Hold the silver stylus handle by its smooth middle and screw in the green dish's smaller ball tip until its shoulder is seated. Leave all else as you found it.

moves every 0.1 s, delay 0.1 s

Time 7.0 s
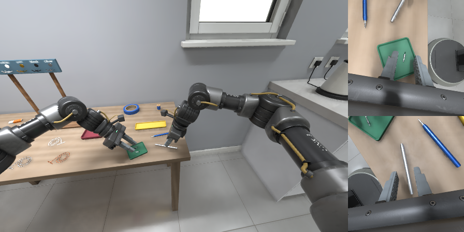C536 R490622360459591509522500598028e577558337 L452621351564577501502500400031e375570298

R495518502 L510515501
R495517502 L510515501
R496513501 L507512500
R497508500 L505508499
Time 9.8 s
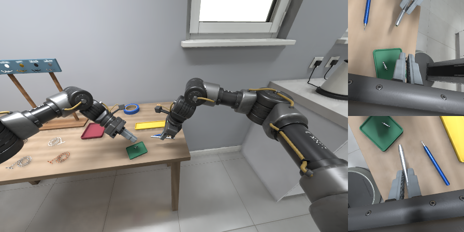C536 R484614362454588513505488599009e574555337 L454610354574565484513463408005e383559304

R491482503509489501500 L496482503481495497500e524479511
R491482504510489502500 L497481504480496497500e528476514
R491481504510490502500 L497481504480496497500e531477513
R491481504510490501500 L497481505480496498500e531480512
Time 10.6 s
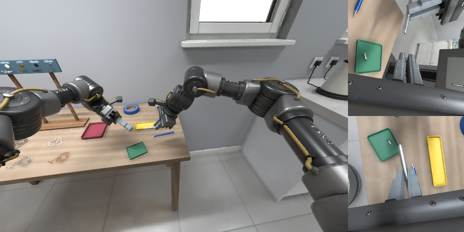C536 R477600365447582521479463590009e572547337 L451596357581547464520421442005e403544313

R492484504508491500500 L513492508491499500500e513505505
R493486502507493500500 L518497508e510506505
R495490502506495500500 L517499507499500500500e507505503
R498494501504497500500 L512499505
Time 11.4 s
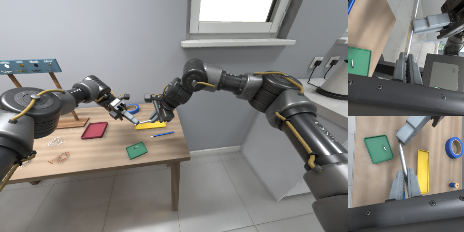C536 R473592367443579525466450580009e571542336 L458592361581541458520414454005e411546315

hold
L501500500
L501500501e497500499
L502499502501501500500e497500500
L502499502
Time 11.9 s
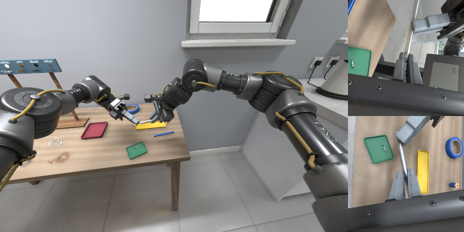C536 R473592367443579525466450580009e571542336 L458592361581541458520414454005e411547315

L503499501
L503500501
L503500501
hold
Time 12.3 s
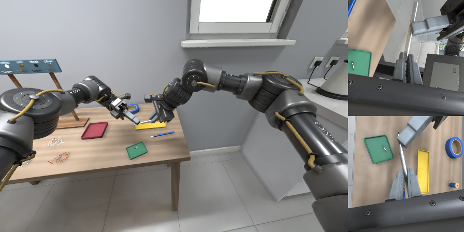C536 R473593367443579525466450580009e571542336 L459592362581541458519414453005e411547315

L501500500502500501500
L501499499505500502500
L501499499510500504500
L501499499514500505500
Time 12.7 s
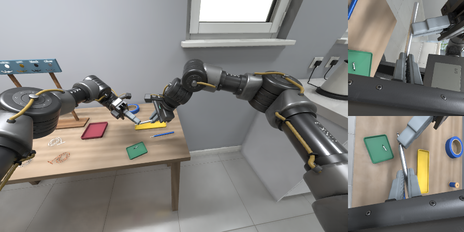C536 R473593367444579525466450580009e571542336 L460592362580543459521416451005e411546315

L501499500517499507500
L500499500518500507500
L500499499518500507500
L500499499518500507500
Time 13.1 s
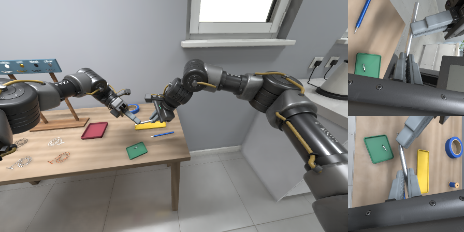C536 R473592367443578525466450580009e572542336 L460592362576558470527430434005e403539311

L501499499518500508500
R499500500500500500500 L501499499519500508500
L501498499519500507500e476497487
L501499500518500507500
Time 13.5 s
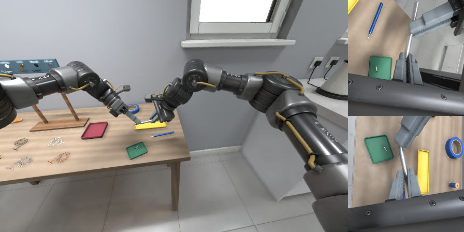C536 R473592367443579525466450580009e572542336 L460592362569571486534452419005e393535306

L501499500517500507500
L501499500516500506500
L501498499513500504500
R499500499 L501499499508500503500
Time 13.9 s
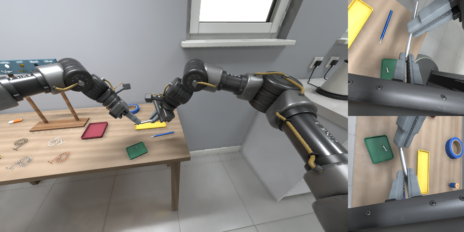C536 R473592367443578525466450580009e572542336 L460592362561579504538476411005e386533302

L500499499
L499500499501500500500
L498500499
hold
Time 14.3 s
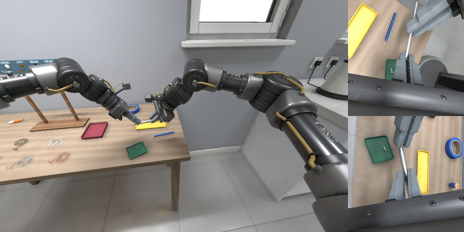C536 R473592367443578525466450580009e572542336 L460591362559580510538484409005e384532300

L498500499
hold
hold
L500500500
L501500500500500500510
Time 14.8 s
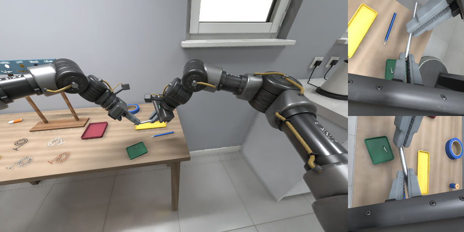C536 R472592367443578525466450580009e571543336 L459592361560580511538484409005e383533300

hold
L501499500
hold
hold
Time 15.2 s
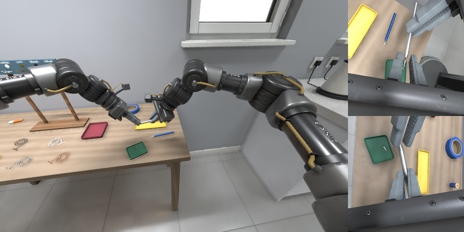C536 R473593367443579525466450580009e571542336 L460592362560580511538484409015e383533300

L500500500501500498500
L500500500502499494500
L499500499505498488500
L497500499507497482500
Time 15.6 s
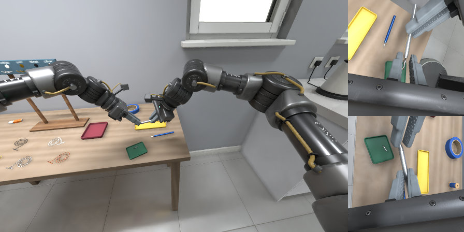C536 R473592367443578525466450580009e571542336 L460592362563577512538483409015e381534299

L497500498509496478500
L497500499510496477500
L498500499510496476500
L499500499510496475500
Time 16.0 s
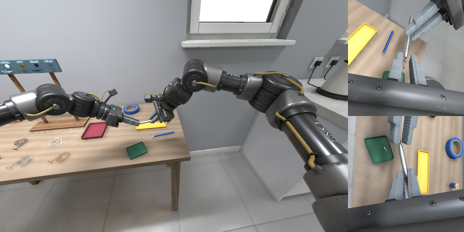C536 R473592367443578525466450580009e572542336 L459592361581554524538484409015e369549292

L499501499510495475500
L499501499510495476500
L499502499510496477500
L499501499509496479500
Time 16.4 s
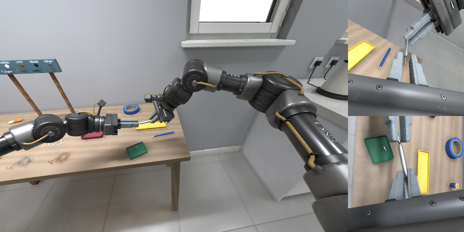C536 R473592367443578525466450580009e572542336 L459592361591522534538483409015e361568283

L499502500507497483500
L500500500505498488500
hold
hold
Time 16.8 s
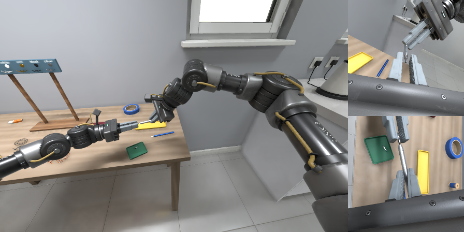C536 R473592367443578525466450580009e571542336 L458592361592501539538484409015e360581279

hold
hold
L500500500480500491500
L500500500460500483500
L500501500448500478500
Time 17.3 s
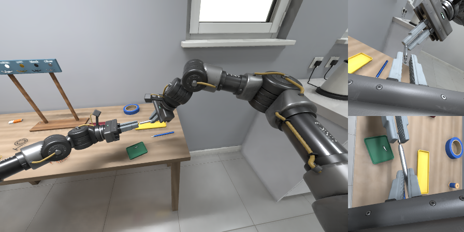C536 R473592367443578525466450580009e571542336 L458592361592500539538477410015e360582279

L500500500447500478500e501507498
L500501499448500478500
L500499500448500478500
L500500500448501478500
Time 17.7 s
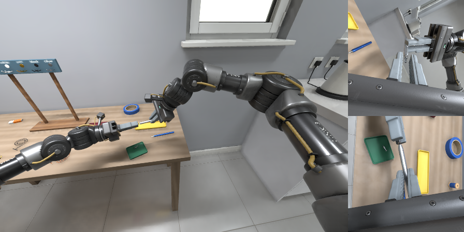C536 R473592367443578525466450580009e571542336 L458592361592500539521416451015e361586278

L500499500447501477500
L500501500447500477500
L500500500447500478500e502508498
L500500500447500478500
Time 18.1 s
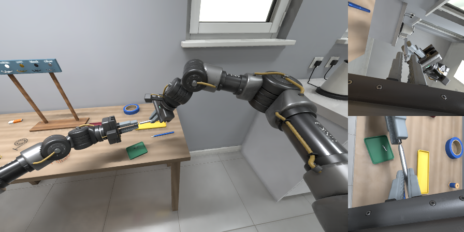C536 R473592367443578525466450580009e571542336 L458593361592499539492402518015e362591277

L500500500448501478500
L501500499448500478500
L501500500447500478500
L501500500447500478500e504508499
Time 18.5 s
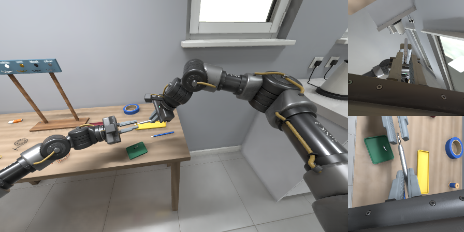C536 R473592367443578525466450580009e571542336 L458593361592499539468443576015e363594276

L500500500447501478500
L500499500447501477500
L500500500447500477500
L500500500447500478500
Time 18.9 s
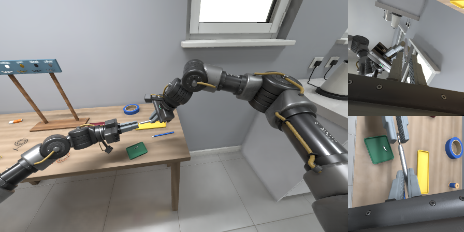C536 R473593367443578525466450580009e571543336 L458593361592500539462517591015e365598276

L500499500448500478500e504508499
L500499500448500478500
L500500499447500477500
L500500500447501477500
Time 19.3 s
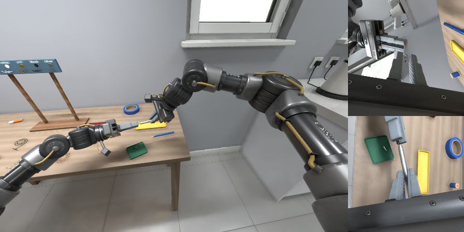C536 R473593367443578525466450580009e571542336 L458593361592500539477581554015e367602276

L500500500451501479500
L500500500467500486500
L501500499486500494500
hold
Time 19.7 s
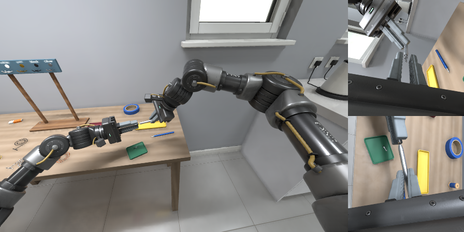C536 R473593367443578525466450580009e571542336 L458593361592500539502600496015e370606276

L500500500500500500485
hold
hold
hold
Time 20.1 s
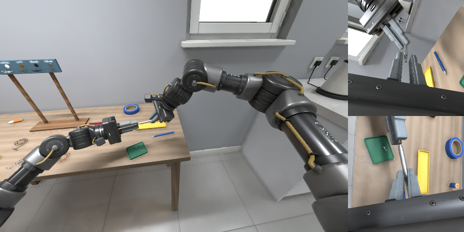C536 R473592367443578525466450580009e571542336 L458593361592500539504600493008e370606276

L500499500504500502500
L500499500522500509500
L500500500542500518500e492489500
L500500500554500523500
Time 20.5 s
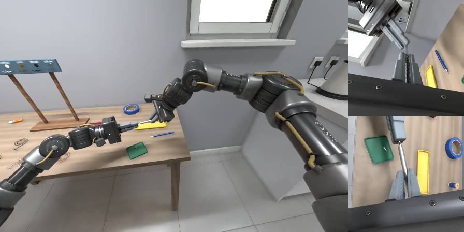C536 R473592367443578525466450580009e571542336 L458593361592500539500600502005e370606276

L500499500557500524500
L500499499557499524500
L500500499557499524500
L500500500557499525500
